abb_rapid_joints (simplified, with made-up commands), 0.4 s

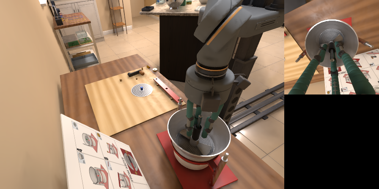R joints -36 -4 58 78 -13 51 4, 533 385 145, 0 1 -100, -38 93 1, 34. Torso joints 862. Camera 785 587 533, -30 -71 -63, -89 44 -7
MoveAbsJ [-36.3,-3.6,57.9,77.7,-12.9,51.0,3.9], v10, fine, tool0;
g_MoveTo 33.6;
Set_torso [862.2];

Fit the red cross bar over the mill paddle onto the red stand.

MoveAbsJ [-36.1,-3.8,54.7,78.2,-13.8,54.2,3.1], v60, fine, tool0;
